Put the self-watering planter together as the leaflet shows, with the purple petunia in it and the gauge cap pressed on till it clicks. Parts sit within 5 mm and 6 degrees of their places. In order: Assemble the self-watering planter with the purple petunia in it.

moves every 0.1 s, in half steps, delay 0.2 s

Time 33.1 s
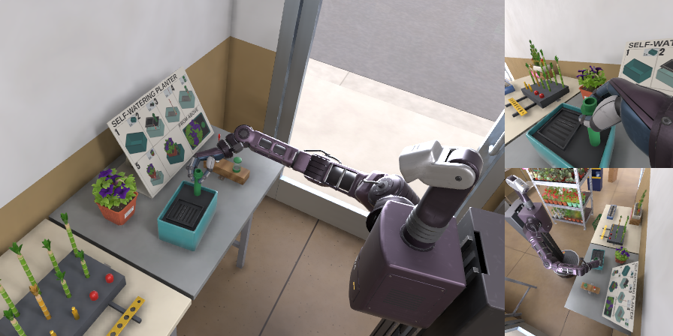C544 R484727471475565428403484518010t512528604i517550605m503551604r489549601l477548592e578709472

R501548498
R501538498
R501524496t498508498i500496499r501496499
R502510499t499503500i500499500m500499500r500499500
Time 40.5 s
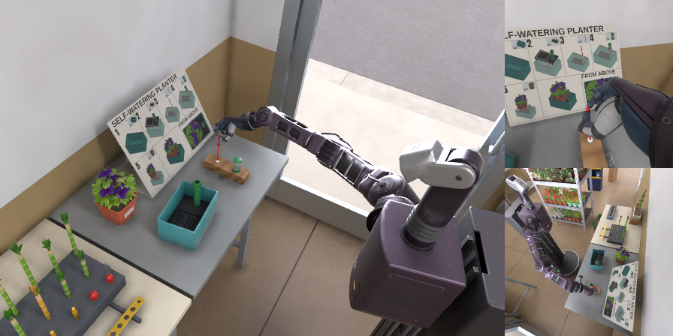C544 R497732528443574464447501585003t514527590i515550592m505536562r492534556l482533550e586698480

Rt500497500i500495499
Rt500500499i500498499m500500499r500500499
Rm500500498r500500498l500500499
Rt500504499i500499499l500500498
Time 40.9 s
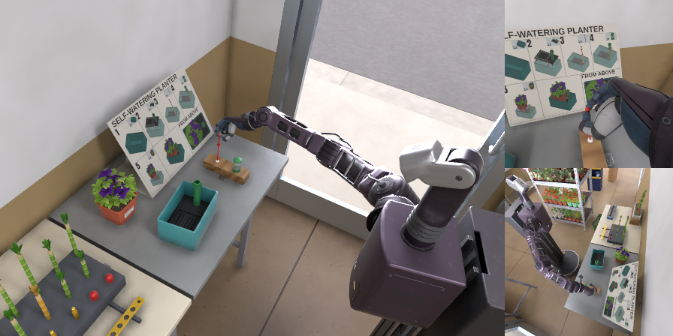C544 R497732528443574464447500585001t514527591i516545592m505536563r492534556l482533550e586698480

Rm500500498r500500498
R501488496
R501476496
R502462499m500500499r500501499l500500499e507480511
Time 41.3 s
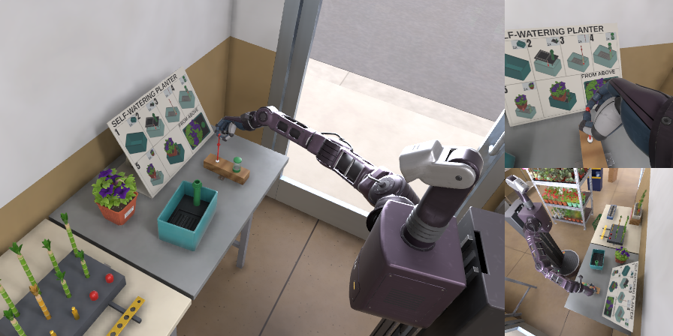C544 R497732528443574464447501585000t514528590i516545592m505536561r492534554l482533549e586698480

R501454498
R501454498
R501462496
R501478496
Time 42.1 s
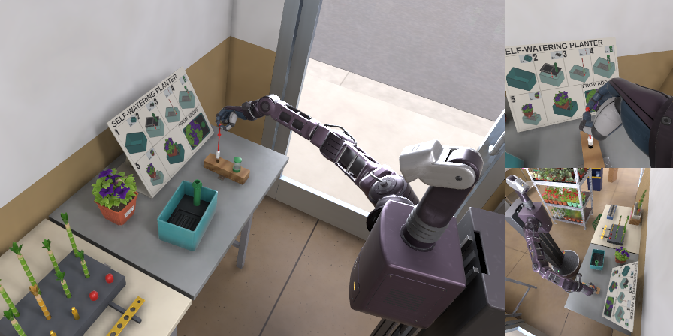C544 R497720528443574464447500585000t514528590i516545592m505536559r492535552l482533547e588693483

R498488480
R493478460500498500500
R487466438500496500500
R484458422500494500500
R480452413500494500500
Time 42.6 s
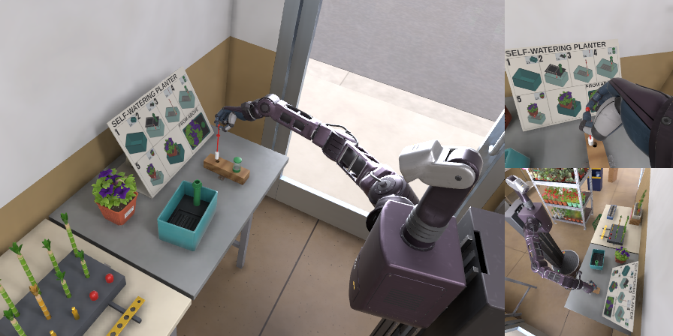C544 R496719525443574464446500584000t514528590i516545592m505536559r492535552l482533547e590693483

R478448408500494500500
R478448406500494500500
R478450406500494500500
R478450408500492500500
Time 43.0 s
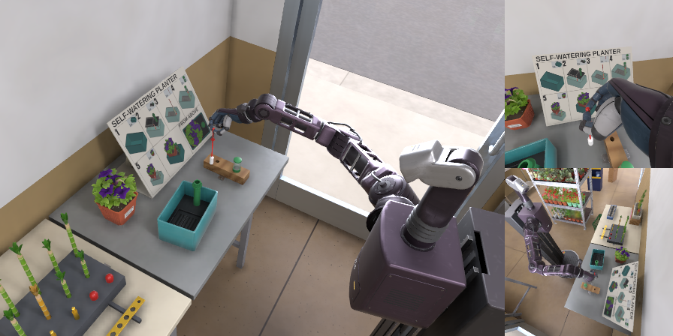C544 R492708506445574462443500582000t514528590i516545592m505536559r492535552l482533547e593691484

R478450408
R480450408500494500500
R480454413500494500500e468492495
R484468428499494502500
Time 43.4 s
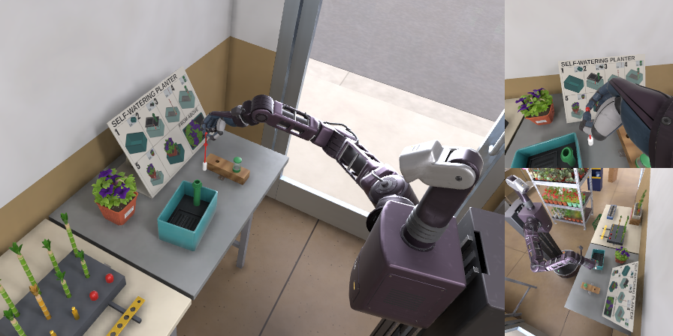C544 R487698487446574460440500580000t514528590i516545592m505536559r492535552l482533547e589691484

R489484447
R495500469498496499500
R498508487
R499508496
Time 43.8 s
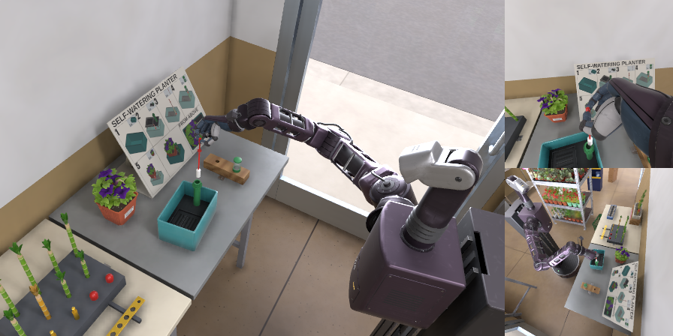C544 R484693474447574458438500578000t514528590i516545592m505536559r492535552l482533547e584690483

hold
hold
hold
hold
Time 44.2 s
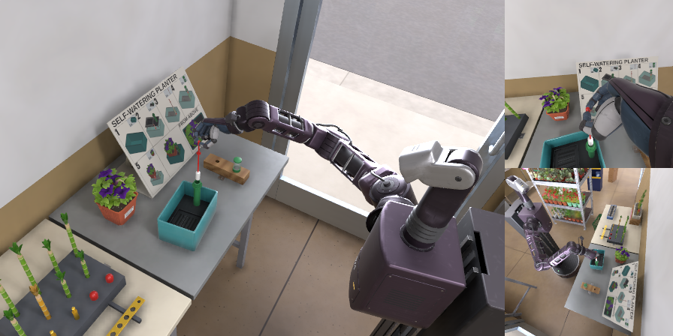C544 R484694474448574457437501578000t514528590i516545592m505536559r492535552l482533547e583691482

R501510498
R501520498
R499524498
R499524498
R501538498
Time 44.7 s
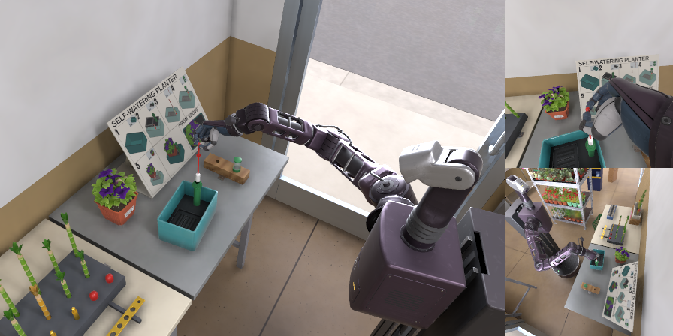C544 R484697474448574457437501577000t514528590i516545592m505536559r492535552l482533547e583692482

R501552498
R501566498
R501576498
R501582498
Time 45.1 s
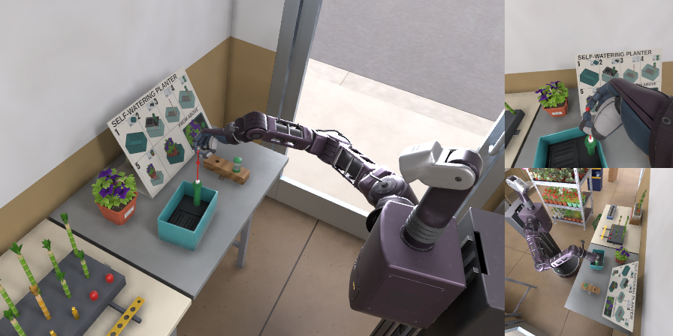C544 R483706474448574457437501577000t514528590i516545592m505536559r492535552l482533547e585695482

R501582498
R499574498
R501564498
R501546498
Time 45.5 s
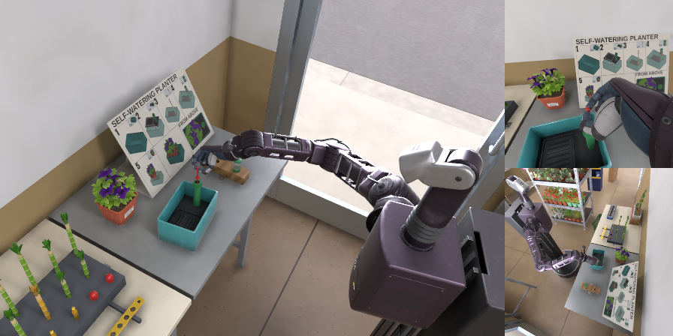C544 R483723474448574457437501577000t514528590i516545592m505536559r492535552l482533547e588701480

R501530498t501501500
R501512498i500499500
Rt500499500i500501500
Rt500497500i500503500
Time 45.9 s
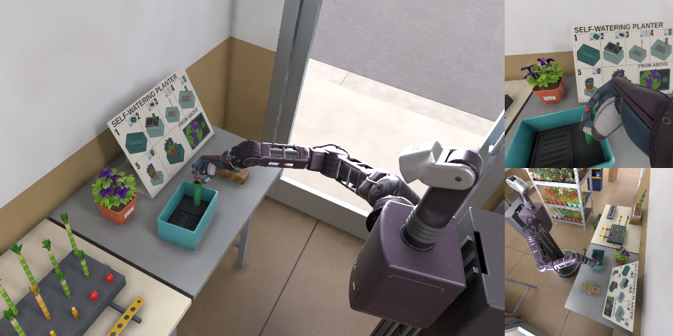C544 R483731474448574457437501577000t514528590i516545592m505536559r492535552l482533547e588705478

Rt499495500i499505500
hold
Rt500499500i499505500m500500501r500500501l500500501
Rt501502500m500500502r500500502
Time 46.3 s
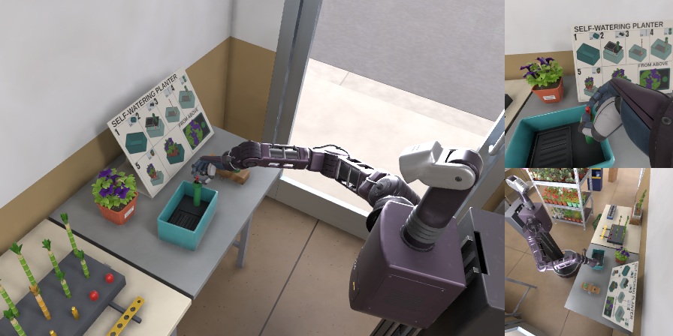C544 R483732474448574457437501577005t514525590i515549592m505536559r492535552l482533547e589705478

R502498499t500497500i499507499
R514490508m500500502l501500501
R528478519t499495500i499505500r500499502l501500502
R536458526t500497500e536460526
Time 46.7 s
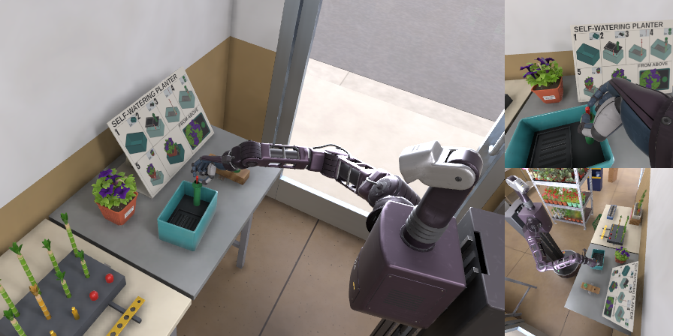C544 R483731474448574457437501577010t514524590i514555592m505536561r492534554l482533548e589705478

R539446529l500500501
R532448524i500501500
R524460516
R512476508
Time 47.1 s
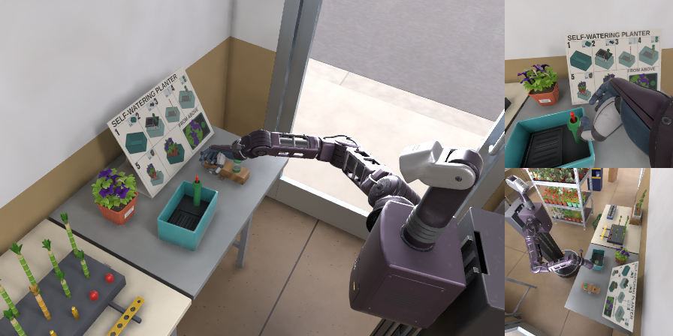C544 R490724480448574457437500578015t514520590i514558592m505536562r492534556l482533550e595698482

hold
hold
hold
hold
hold
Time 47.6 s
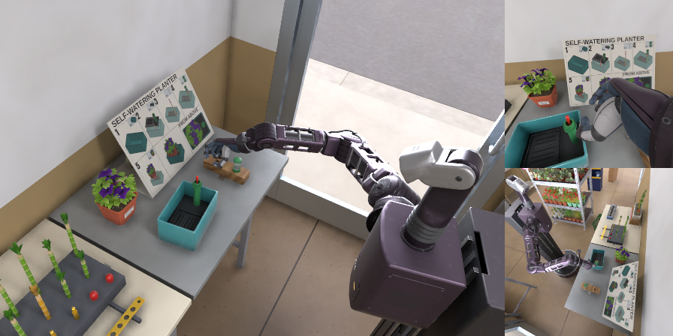C544 R493719482448574457437500577016t514520590i514559592m505536562r492533556l482533550e598695484

hold
hold
R499500498
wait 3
Rt500500501i500501502m500500501
Rt500495507i500507508m499501510r500500503l500500501
Rt500485513i501518513m499508527r499501521l501497511
Rt501476512i502524511m498532540r496523542l499508532
Rt499475506i504520505m499550533r497551542l495535540
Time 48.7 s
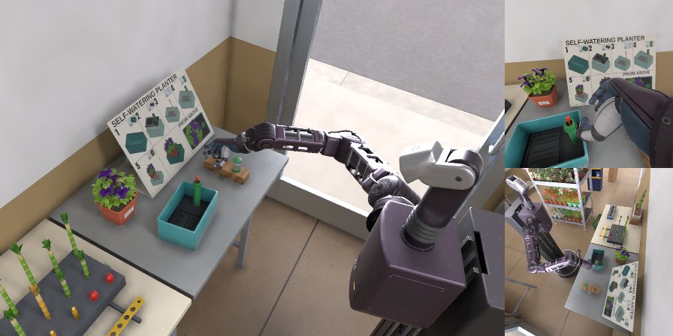C544 R493719482448574457437501577017t514519592i514561595m505536564r492533556l482533550e598695484

Ri502509500m499546517r498552526l493553526
Rt498492499i502505499r501533507l495545507
Rm500510499r501513499l498527494
Rr500507499
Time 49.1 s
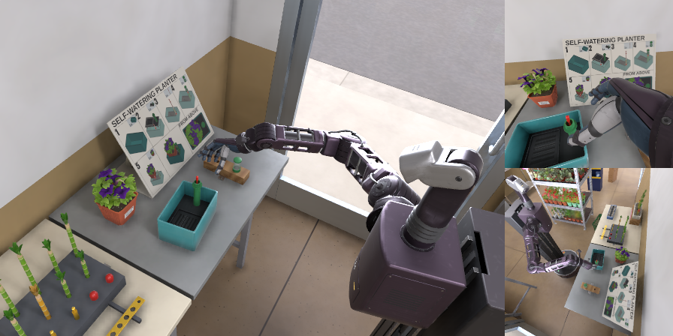C544 R493719482448574457437501577078t514493604i517586605m504580606r488574603l478560592e598695484

Rr500506499l500505497
hold
R507502504500502500500t500515501i500487501m500489500r500489500l501492504
R521508521500506500500t500516501i500486501m500488500l500489505
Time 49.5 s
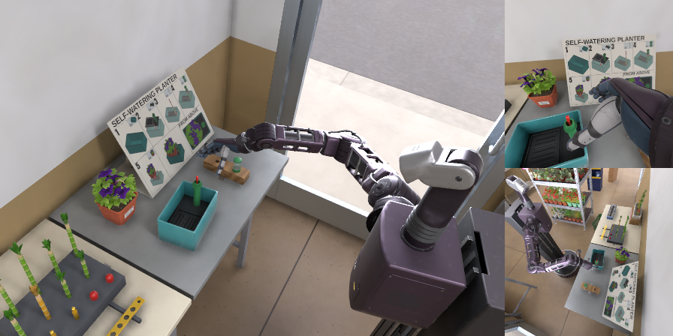C544 R493719482448574457437501577081t512490603i518589604m503589605r489589602l476587586e598695484

R538516541502510501500i500487500m500488500r500489500l500490504
R555526560502512501500t500504500i500496500m500495500l500496502
R566532572500516500500t500502500i500497500m500495500r500496500l500498500
R572534580501518498500t500503500m500499500r500495500
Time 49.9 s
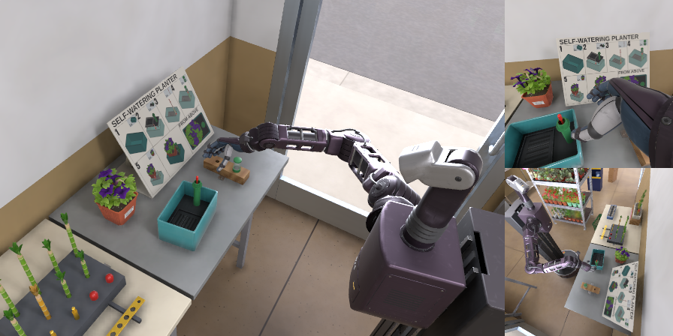C544 R496721487446574459440500580060t513505604i518575605m504578605r489578602l477576591e602693485

R571534582501518498500t500512500i500494500m500498500l500499500
R570534580501516498500t500505500i500498500m500499500
R570534580501516498500t500498500i500501500m500497500l499503499
R569532577501516498500i500502500
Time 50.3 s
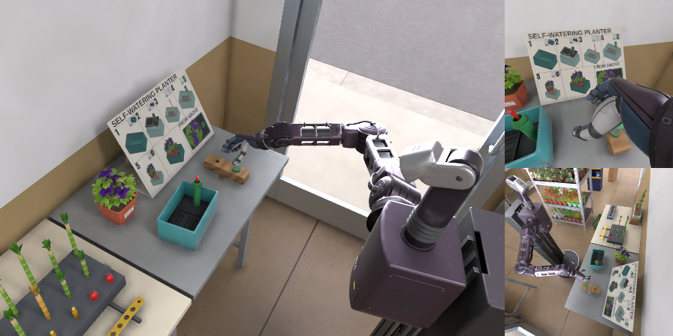C544 R510728503442574466449500586052t513509605i518572605m504575605r490573602l477572593e613684487

R559528566500516500500
R546522549502512501500
R528514531502508499500
hold
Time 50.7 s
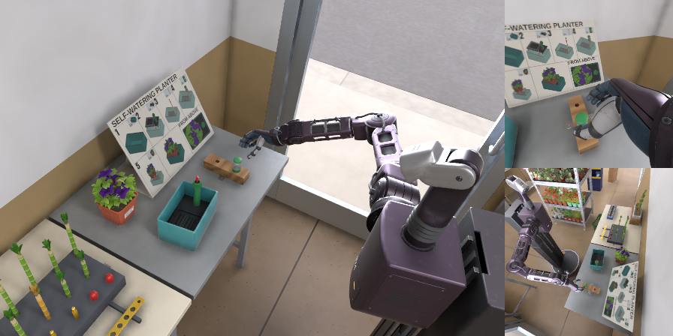C544 R523734517440575471458501591052t513508605i518572605m504572605r490573602l477572593e618676487

hold
R501498496500500500500
R501498496
hold
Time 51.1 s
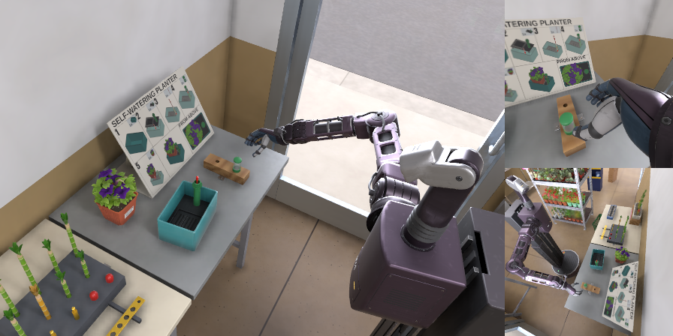C544 R527737523439575475462500593053t512507605i518572605m504572605r490573602l477572593e618675487

hold
R490510493
R479522487
R469534484
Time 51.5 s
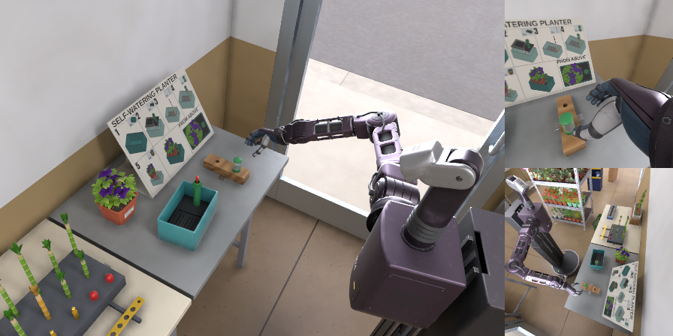C544 R527737523439575475462500593053t512507605i518572605m504572605r490573602l477572593e618674487

R463538483t500501500r500498500l500501499
R463538483t500506500i500497500m500498500
R468534482t500504500i500496500m500496500r500496500l500500499
R475526486t500504500i500498500m500499500l499499499
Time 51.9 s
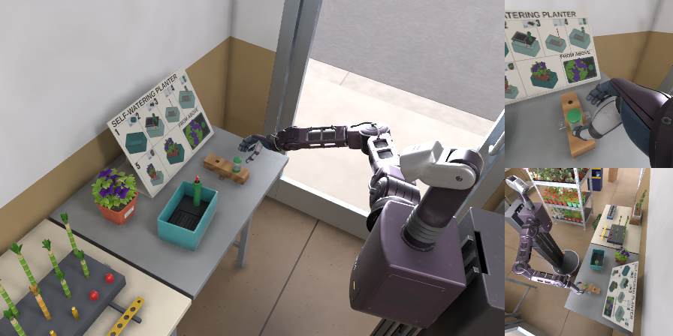C544 R521744521439575475462500593052t512507605i518572605m504572605r490572602l477571593e615685486

R481518488t500501500i500498500m500497500l499501499
R492510493t500504500i500498500m500499500l499501498
Rt500499500i500499500m499500500l499504498
Rt500499500m500499500l500501499
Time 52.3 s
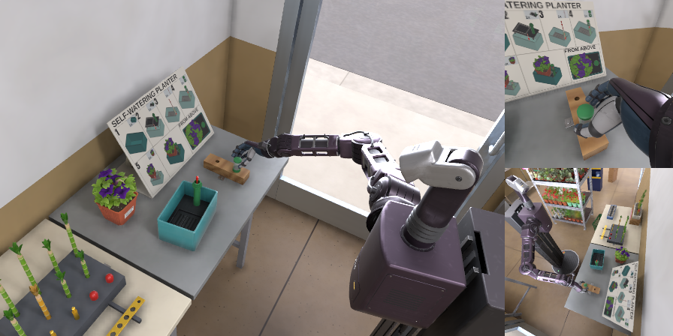C544 R516749518439575475462500593045t513511605i518569605m504569605r490569602l478568594e611694484

Rt500504500i500495500m500495500r500495500l500499499
Rl500496500
Ri500495500m500495500r500495500
Rt500504500i500495500m500495500r500495500l500496500
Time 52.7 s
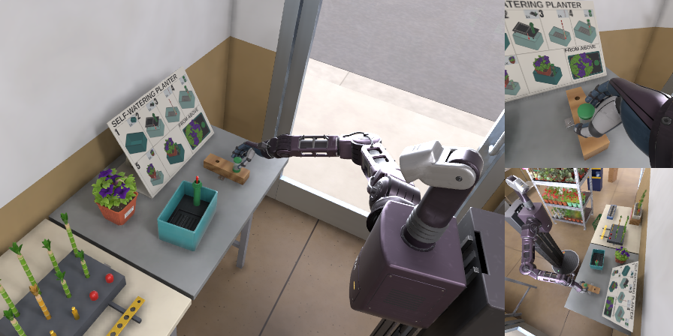C544 R516749519439575475462500593040t513513605i518566605m503566605r490566602l477568592e611695484

Rt500504500i500495500m500495500r500494500l500496500
Rt500504500i500495500m500495500r500494500l500496500
Rt500504500i500495500m500495500r500494500l500496500
Rt500504500i500495500m500495500r500494500l500496500
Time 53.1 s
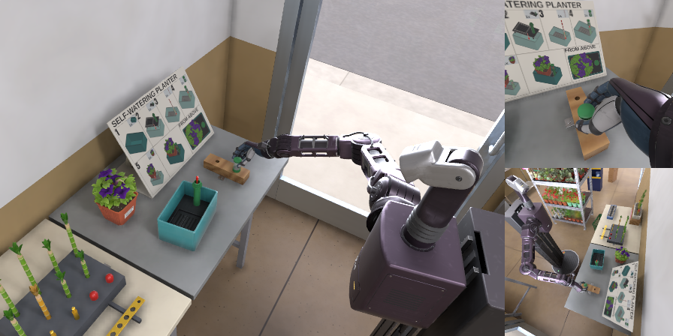C544 R516749519439575475462500593030t513518605i517560605m503561605r490561602l477564592e611695484

Rt500502500i500494500m500495500r500494500l500496500
Ri500499500m500499500l500492500
Rt500507498i500498499m500499499
Rt500509498m500500499
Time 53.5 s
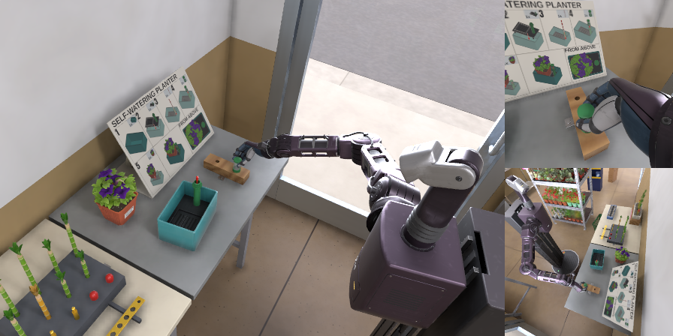C544 R516749519439575475462500593024t513519605i518555606m503556606r490553603l477559592e611695484

Rt500509498i500496499m500497499r500498500l500496500
Ri500495499
R499498498t500507499
R499490498
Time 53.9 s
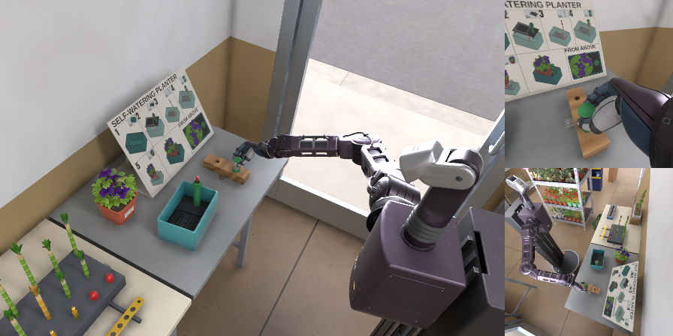C544 R516749519439575475462500593023t513521604i518556605m503557605r490551603l477552592e611695484

R501480498
R501466498
R501460496
R501460496
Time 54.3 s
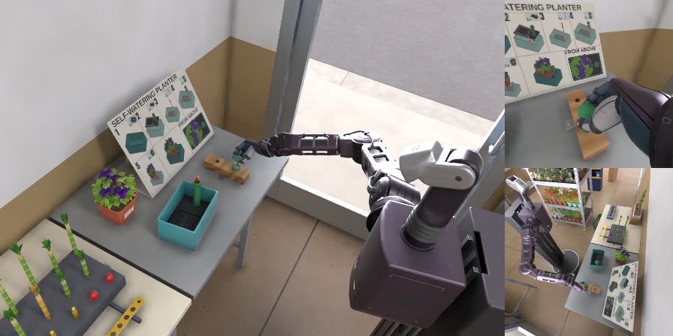C544 R516747519439575475462500593022t513521605i518555605m503556605r490550603l477551592e611693485

R501468496
R501480496
hold
hold
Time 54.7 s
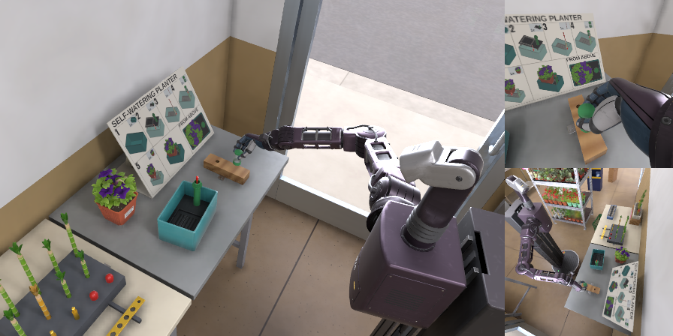C544 R516740519439575475462500593022t513521605i518555605m503556605r490550603l477551592e613689486

hold
R499498498
hold
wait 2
R495480488500498500500
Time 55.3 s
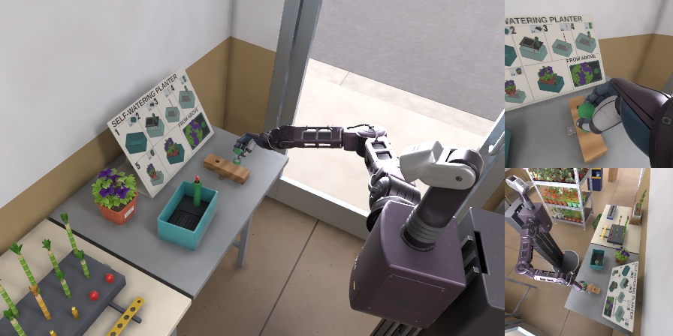C544 R516739519439575475462500593022t513521605i518555605m503556605r490550603l477551592e613688486

R485458479500494500500
R477432466501490498500
R471416458501486498500
R467406450502484499500
R462408445502484499500e484484504
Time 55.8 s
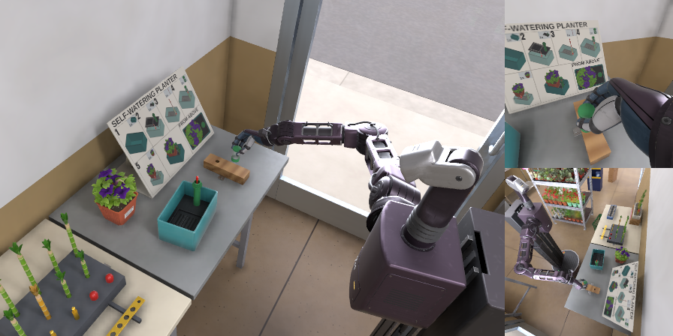C544 R514732515440575473459500591022t513521605i518555605m503556605r490550603l477551592e613685487

R453428434501484498500
R442448422501482498500
R436474414501482498500
R433490409502484499500
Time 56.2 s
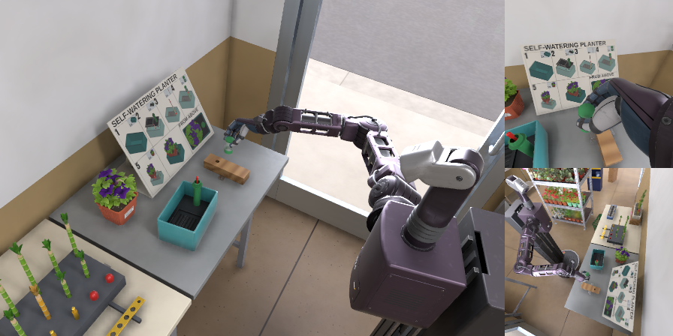C544 R506714504444576467449500586022t513521605i518555605m503556605r490550603l477551592e609683487

R432498406502484499500
R435498409500486500500
R448504424500488500500
R461510442500492500500
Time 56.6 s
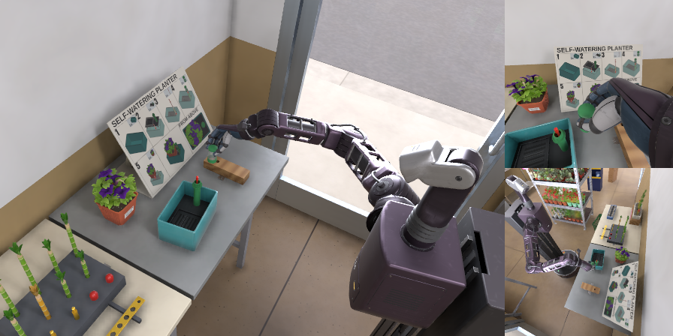C544 R493711487450578462439500580022t513521605i518555605m503556605r490550603l477551592e596692485

R481516467500494500500
R494516486
R501510496t501508498
hold
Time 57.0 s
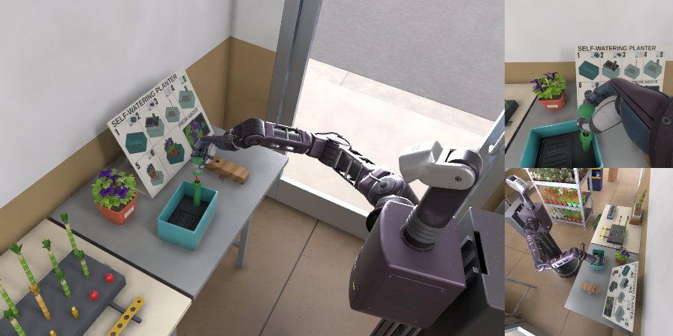C544 R484713475453578459434500575022t513521605i518555605m503556605r490550603l477551592e586697481

hold
R501498498
hold
hold
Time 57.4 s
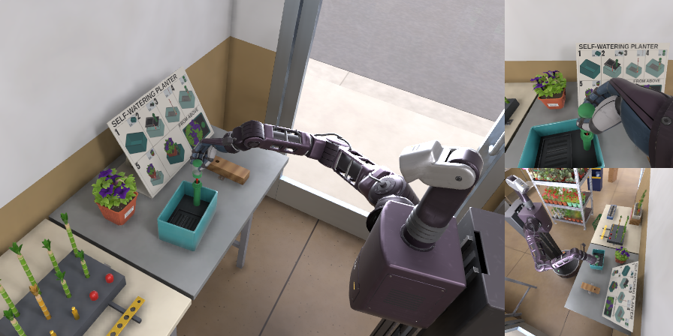C544 R484714474453578458434500575022t513521605i518555605m503556605r490550603l477551592e586697481

hold
R500514500499502496500
R498528501498502493500
R494532505494500492500
R494526505490500491500
R496518507489500488500
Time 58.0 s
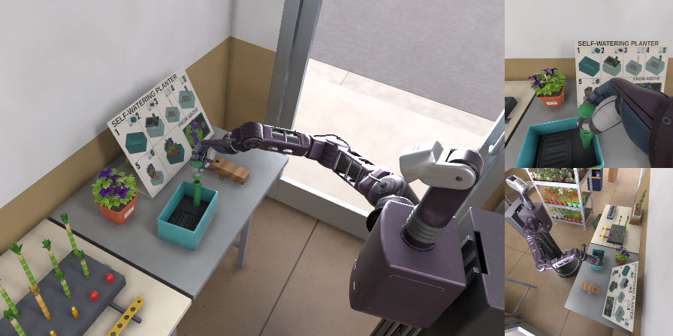C544 R484717475454578458435502576022t513521605i518555605m503556605r490550603l477551592e585698480

R494512505487500488500
R495506503490500491500
R498506501493500494500
R501504498
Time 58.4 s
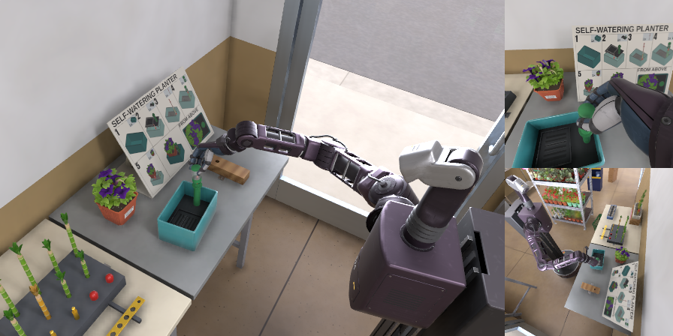C544 R483721476459578453435512575022t513521605i518555605m503556605r490550603l477551592e582699479

R504502495
R506500493504500501500
R506500493505500504500
R507500492508500507500
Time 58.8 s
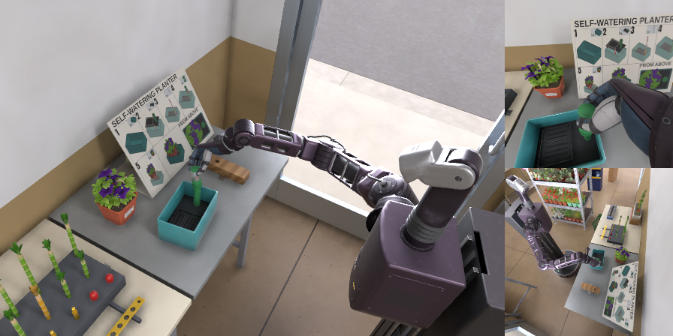C544 R482723476462577449435518574022t513521605i518555605m503556605r490550603l477551592e581699479

R507500492511500512500
R507502490514500515500
R507504490516500515500
R505506491514500510500
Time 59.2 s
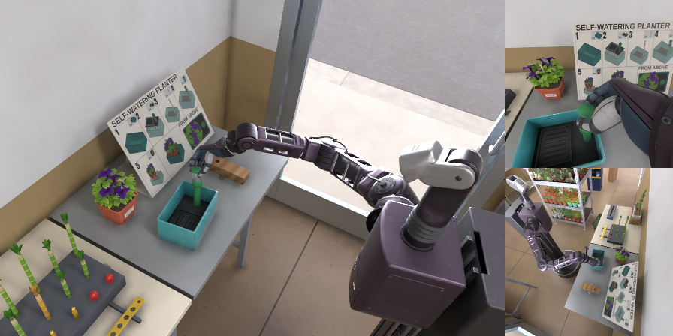C544 R483723475459578453435511575022t513521605i518555605m503556605r490550603l477551592e584699479

R504506495507500506500
R501506498
R501502498
R501500498502500501500
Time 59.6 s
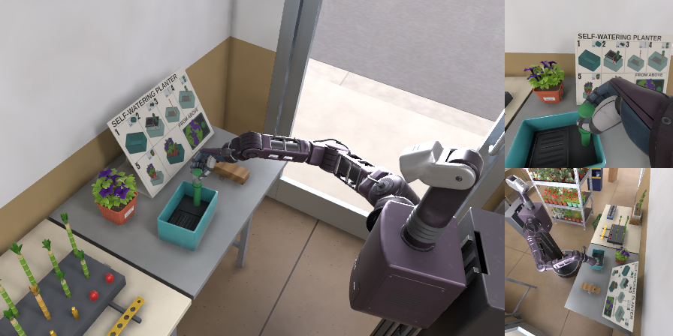C544 R484724475453579460434499575022t513521605i518555605m503556605r490550603l477551592e587701480

hold
hold
hold
R501502496t500512497i499494498m500495498
